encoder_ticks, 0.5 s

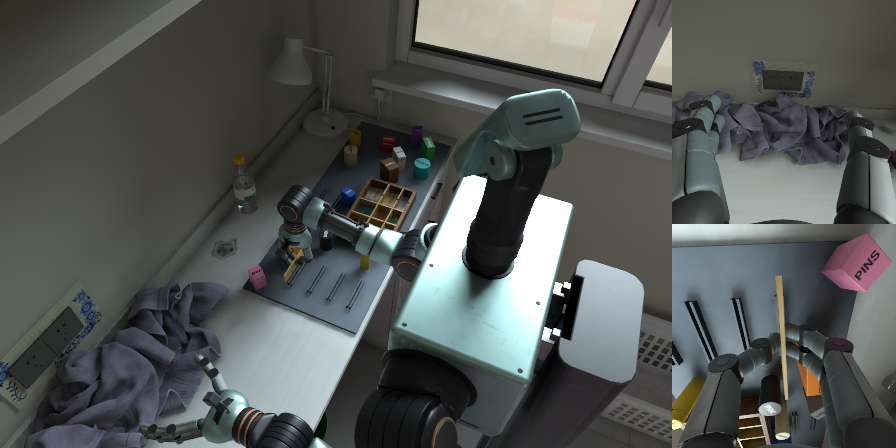R joints 19 4 82 4 -95 -1, 540 -264 81, 9 0 -100, 100 1 9, 0, tips 0 -9 144, 12 5 146, -12 5 146. L joints -29 6 138 -3 -30 98, 481 247 315, 98 0 -19, 0 -100 0, 126, tips 0 75 145, 12 -74 147, -12 -74 147. Torso joints 810. Base. Camera 42 474 1210, 30 -60 -74, -90 -44 -1
2262,2092,2979,2093,964,2035,0,0,-9,144,12,5,146,-12,5,146,1720,2112,3618,2013,1704,3165,126,0,75,145,12,-74,147,-12,-74,147,810,0,0,2048

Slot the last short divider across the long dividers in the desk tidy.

2232,2247,3089,2267,884,1859,0,0,19,125,12,-18,133,-12,-18,133,1719,2111,3619,2013,1704,3163,126,0,75,145,12,-74,147,-12,-74,147,810,0,0,2048
